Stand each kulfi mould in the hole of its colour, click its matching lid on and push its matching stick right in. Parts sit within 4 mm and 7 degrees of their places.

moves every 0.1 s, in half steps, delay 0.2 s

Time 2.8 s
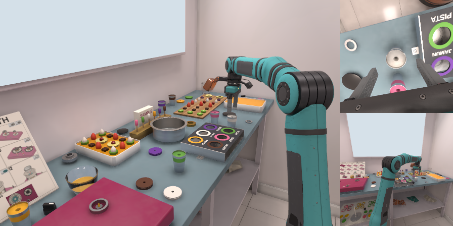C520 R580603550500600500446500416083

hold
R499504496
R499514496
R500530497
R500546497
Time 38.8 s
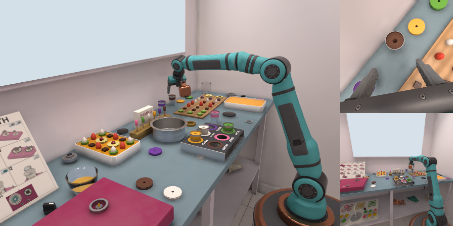C520 R504603648483588544593499537081

R495518524505490504500
hold
hold
hold
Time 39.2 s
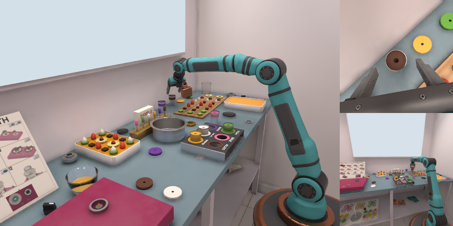C520 R503607656477586546589500546081

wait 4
R500498497
hold
hold
R502496499
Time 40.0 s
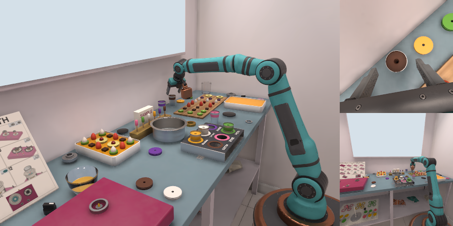C520 R503607656476586546589500546081

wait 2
R501502502
R500508507
R497520512
R494530519
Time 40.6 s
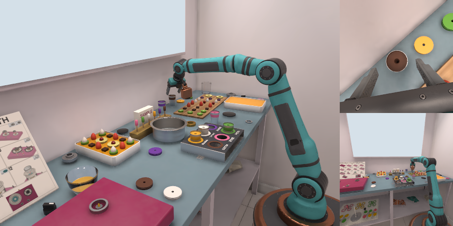C520 R503607657476586546589500546081

R491538522
R491538522
R493530518
R495522514
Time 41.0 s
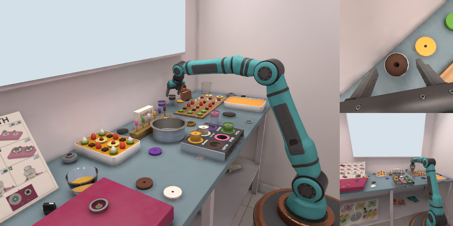C520 R501613660476586546589500546081

hold
hold
hold
R502498499500500500460
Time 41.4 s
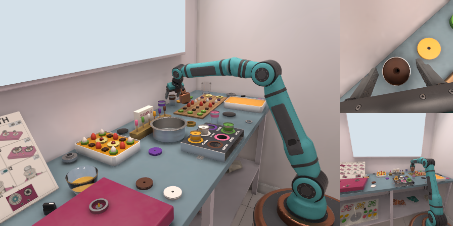C520 R500617662476586546589500546081

R502498499500500500460
R502498499500500500460
R502496499500500500460
R502496499500500500490
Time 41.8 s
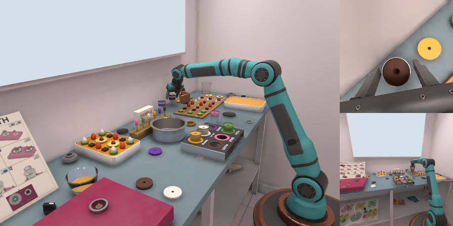C520 R500617662476586546589500546051

R502496499500500500490
R502496499500500500490
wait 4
R505484494
R511470484
R518444464
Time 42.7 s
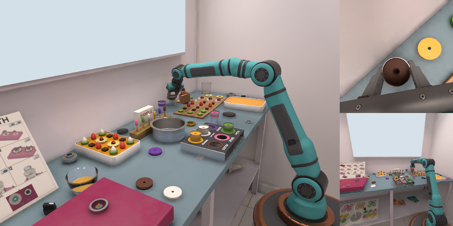C520 R500616662476586546589500546051

R526424444
R533414416
R538418393
R539434374
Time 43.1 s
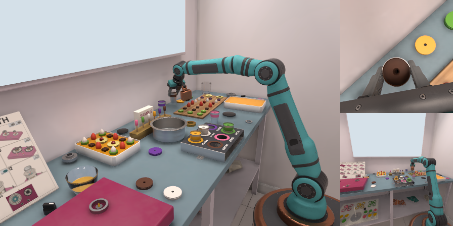C520 R503607654476586546589500546051

R540448366
R540464359
R540472356
R539478354
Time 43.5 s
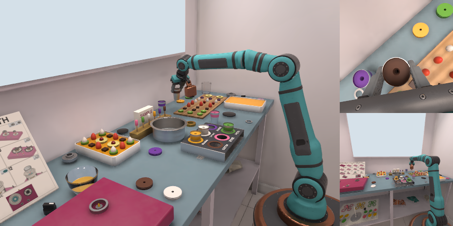C520 R509598633476586546589499546051

R539482354
R539484354
R541484353
R541484353
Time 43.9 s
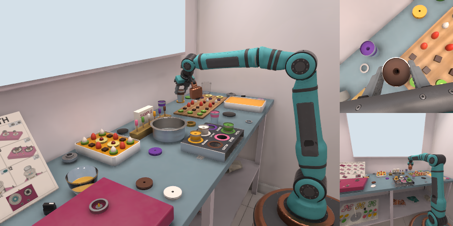C520 R515595610476585546589500546051

R541484353
R539484354
R539484354
R539484354
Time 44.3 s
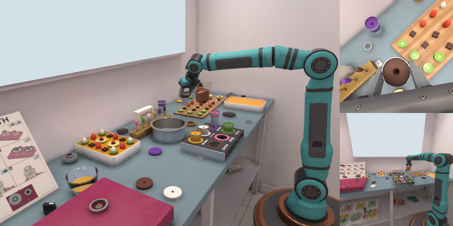C520 R520593586476585546589499546051

R539484354
R539484354
R539482354
R539482354
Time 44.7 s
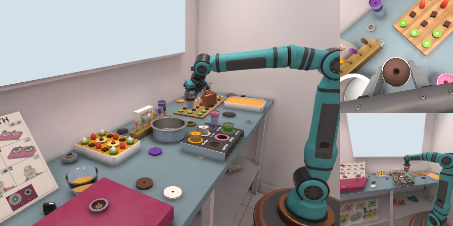C520 R526591562476585546589499546051

R539484354
R539484354
R538484353
R538484353
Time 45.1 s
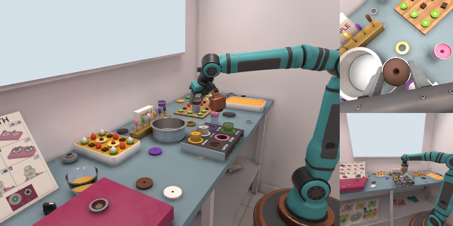C520 R532589539476585546589499546051

R538486353
R538490353
R539496354
R539510354
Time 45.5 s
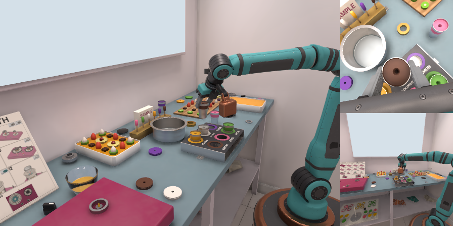C520 R538587512476585546589500546051

R537526358
R531550377
R526568401
R517568435
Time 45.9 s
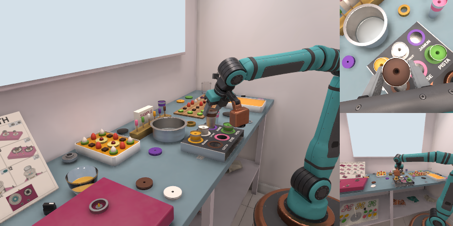C520 R543591492476585546589500546051

R511556464
R505534484
hold
hold
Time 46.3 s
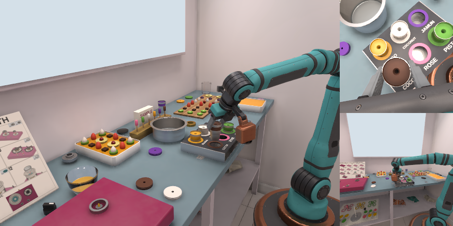C520 R544601484476586546589499546051

hold
R503496500
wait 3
R504496502
hold
hold
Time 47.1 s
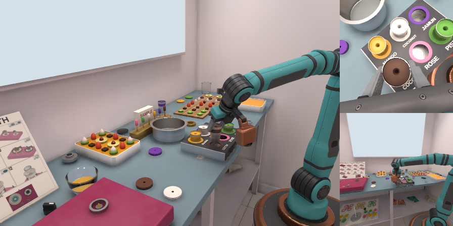C520 R544602484476586546589500546051

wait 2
R503504498
R503514498
R503532500
R503548500
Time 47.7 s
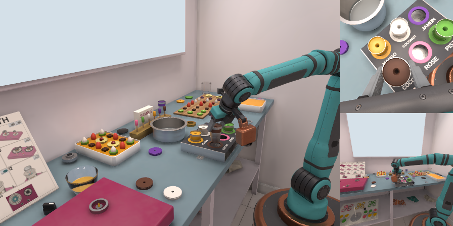C520 R545602484476586546589500546051

R503554500
R504554499
R504542499
R504530499
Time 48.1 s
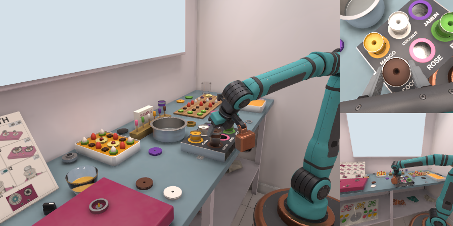C520 R544611484476586546589499546051

R503516500
hold
R502500499
hold
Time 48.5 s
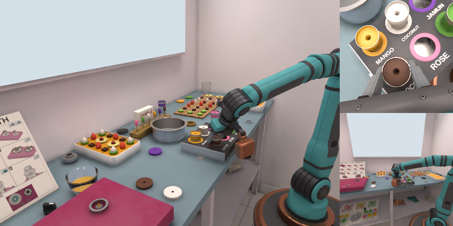C520 R545616484476586546589500546051

hold
R503498500500500500513
hold
hold
hold
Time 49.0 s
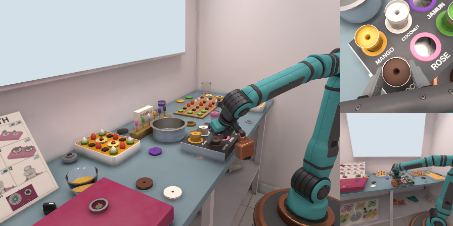C520 R545616484477586546589499546064

R502492499
R502480499
R501458502
R500436507498498501500
R491426529
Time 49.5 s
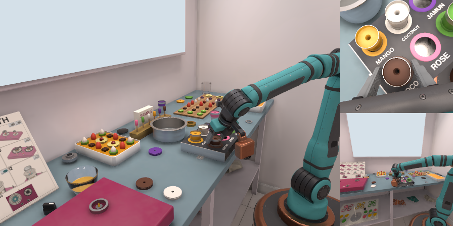C520 R544614484477586546589499546064

R477430559497498500500
R462446590499496498500
R452466613499496498500
R447480626499496498500
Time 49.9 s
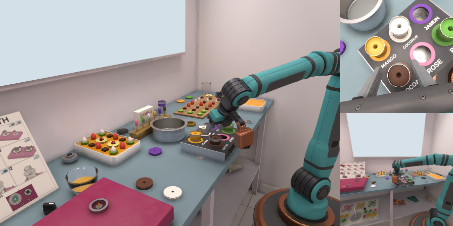C520 R542604490476586544588500547064

R443488632500496500500
R443490634500496500518
R443492634500496500500
R441492636498496501500
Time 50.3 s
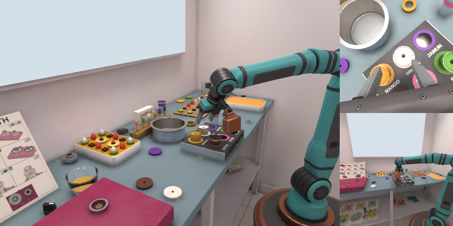C520 R533600510476587543587499550064

R442494637498496501500
R444494636499496498500
R444494636499496498500
R443492634500496500500
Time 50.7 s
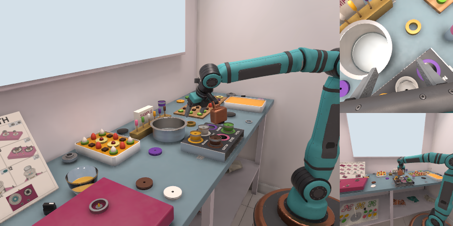C520 R523599534475588540585500552082

R441492636500496500500
R441494636500496500500
R441494636500496500500
R443494634499494498500
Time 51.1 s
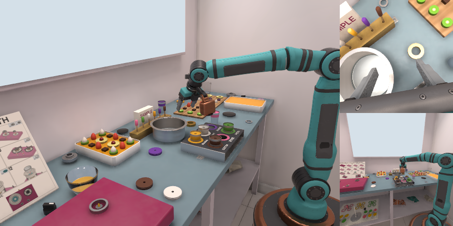C520 R515599553475589539584500554082

R443492634
R443492634499496498500
R443492634500496500500
R444492636498496501500
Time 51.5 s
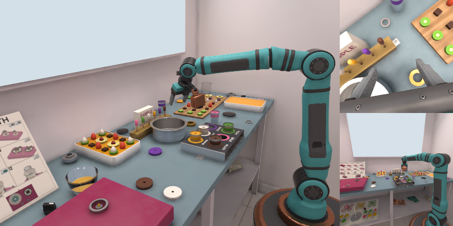C520 R505598575475589537583500556082

R444494636498496501500
R444498636500496500500
R444504633499496498500
R447520624499496498500
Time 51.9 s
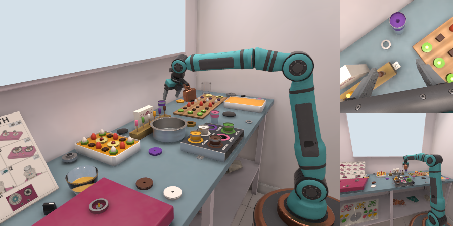C520 R495597600474590535581500559082

R454538609499496498500
R467550584500496500500
R481548551
R492534526
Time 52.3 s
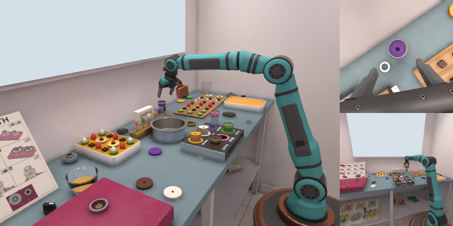C520 R487601617475591534580500560082

R499518508
hold
hold
hold
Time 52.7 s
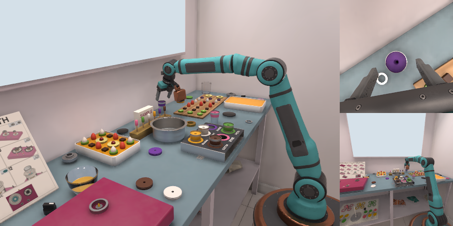C520 R485607622474591534579500561082

hold
R501502502
R500508503
R496520508
R493530510
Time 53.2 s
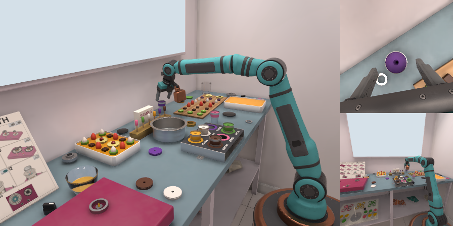C520 R485609622474591534579500561082

R491536514
R491538514
R494530512
R496522508
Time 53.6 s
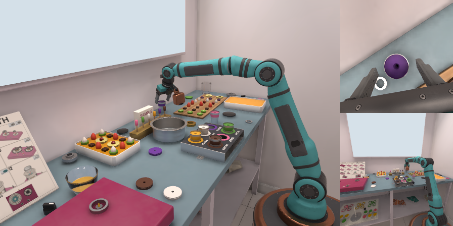C520 R483614624474591534579500561082

hold
hold
hold
R503496500500500500460
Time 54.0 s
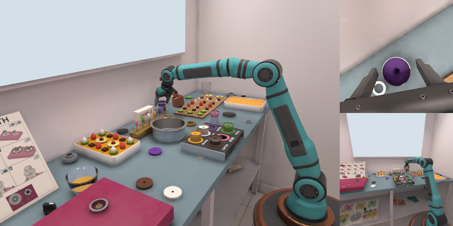C520 R483617625474591534579500561082

R503496500500500500460
R503496500500500500460
R503498500500500500460
R503498500500500500490
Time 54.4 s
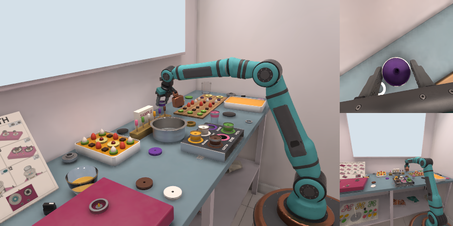C520 R483617625474591534579500561052

R503498500500500500490
R503498500500500500490
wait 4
R506486495
R510470490
R521438477
R531412462500502500500
R548402437500504500500
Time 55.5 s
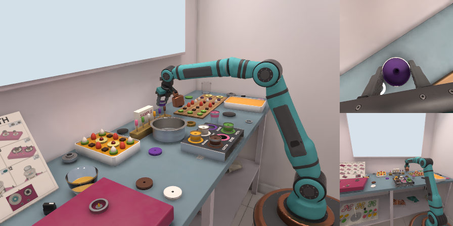C520 R483615624475591534579500561052

R563408416500506500500
R577426399500506500500
R582444389500506500500
R588462383500506500500
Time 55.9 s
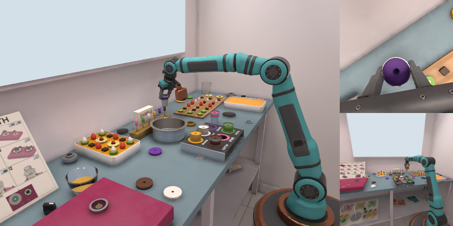C520 R490601614475591534580499559052

R590476379500506500500
R591486378498506501500
R591492378498506501500
R590496376497506500500
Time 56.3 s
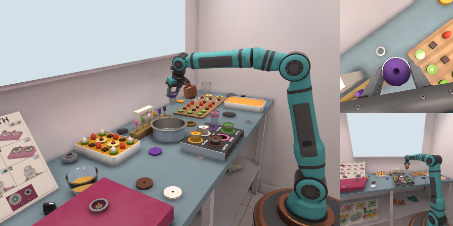C520 R504595595476590536583499556052

R591500378499506498500
R590502376499506498500
R590502376500506500500
R590502376500506500500
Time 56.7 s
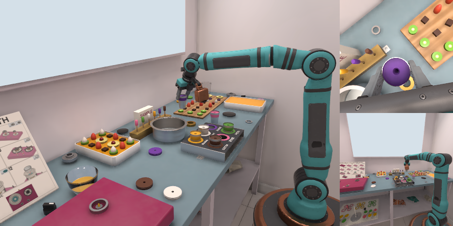C520 R520595572478590536585500553052

R591502378500506500500
R591502378497506500500
R590504379497506500500
R584510385497506500500
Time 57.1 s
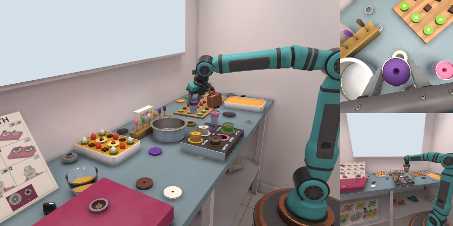C520 R532596555479590538586499550052

R577518396499506498500
R556524424
R534528452
R516522478
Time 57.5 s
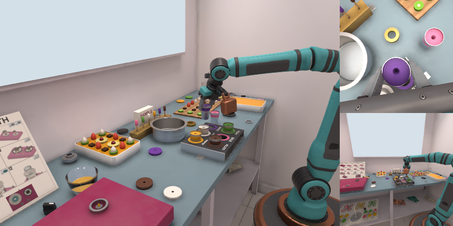C520 R546599535480590538588499547052

R507512490
hold
hold
hold
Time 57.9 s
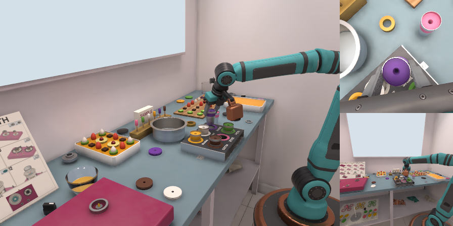C520 R547602532481591537588499547052

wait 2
R503504500
R502514499
R502532499
R502548499
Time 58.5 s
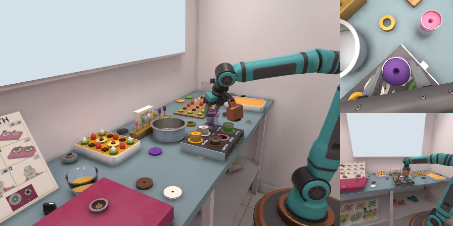C520 R547603532481591537588499547052

R503556500
R503554500
R504544499
R502532499
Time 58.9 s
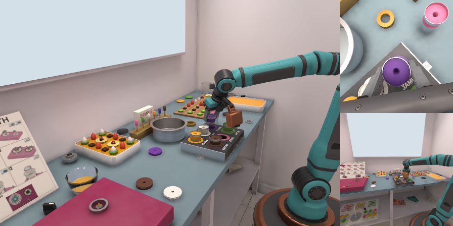C520 R547611532481591537588499547052

hold
R502506499
hold
hold
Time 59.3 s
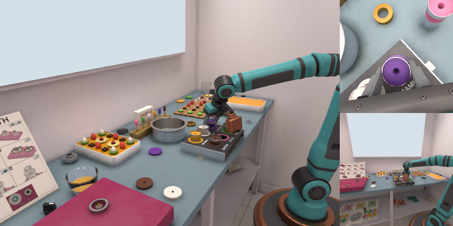C520 R547616532481591537588499547052

hold
R502498499
hold
hold
R502500499500500500513
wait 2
R502498499
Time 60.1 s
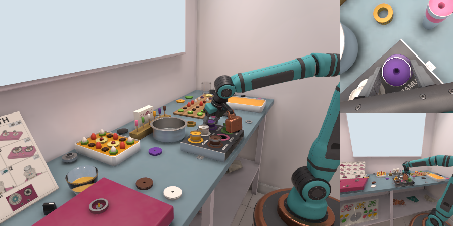C520 R547616532481591537588499547065

R502490499
R502478499
R502464499498506501500
R504450499498512501500
R506446501497524500500
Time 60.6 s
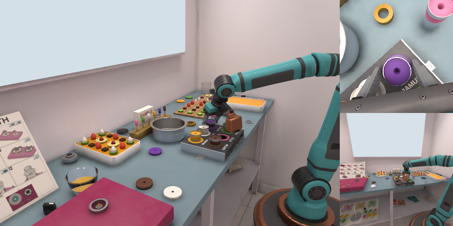C520 R547613532481591537589500546065

R507450502496534498500
R507456502493544498500
R508460504493548498500
R509462506492550499500
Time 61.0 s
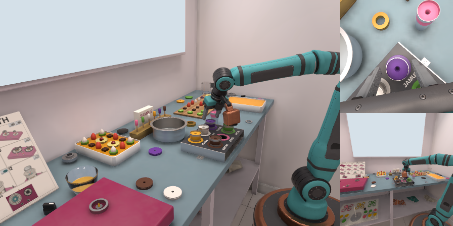C520 R548605532489592537596500528065

R512464509492550499500
R511466512492550499500
R512468513492550499500
R513470518493550500500
